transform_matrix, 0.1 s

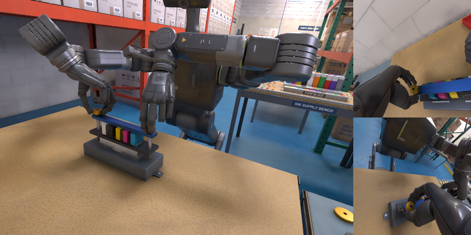R 486 -104 941, 0 0 -100, -74 68 0, 23, tips 15 27 124, 24 65 126, 7 65 125, -10 40 66, -21 39 59. L 488 84 943, 1 0 -100, -93 -36 -1, 23, tips 14 -26 124, 24 -64 125, 6 -64 125, -10 -40 66, -22 -39 59. Base. Camera 884 333 1161, -84 -38 -38, -44 89 9
right matrix: -0.676 -0.737 -0.002 0.486 -0.737 0.676 0.003 -0.104 -0.001 0.004 -1.000 0.941; gripper: 0.023; thumb: 0.015 0.027 0.124; index: 0.024 0.065 0.126; middle: 0.007 0.065 0.125; ring: -0.010 0.040 0.066; little: -0.021 0.039 0.059
left matrix: 0.363 -0.932 0.007 0.488 -0.932 -0.363 -0.002 0.084 0.004 -0.006 -1.000 0.943; gripper: 0.023; thumb: 0.014 -0.026 0.124; index: 0.024 -0.064 0.125; middle: 0.006 -0.064 0.125; ring: -0.010 -0.040 0.066; little: -0.022 -0.039 0.059
base: 0.000 0.000 0.000

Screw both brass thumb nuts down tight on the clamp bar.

right matrix: -0.931 -0.366 -0.003 0.485 -0.366 0.931 -0.004 -0.104 0.005 -0.003 -1.000 0.941; gripper: 0.005; thumb: 0.017 0.051 0.116; index: 0.023 0.054 0.122; middle: 0.006 0.054 0.120; ring: -0.010 0.040 0.063; little: -0.020 0.039 0.057
left matrix: -0.073 -0.997 -0.001 0.487 -0.997 0.073 0.006 0.084 -0.006 0.002 -1.000 0.943; gripper: 0.005; thumb: 0.018 -0.051 0.116; index: 0.022 -0.054 0.122; middle: 0.006 -0.055 0.121; ring: -0.010 -0.040 0.063; little: -0.021 -0.039 0.057
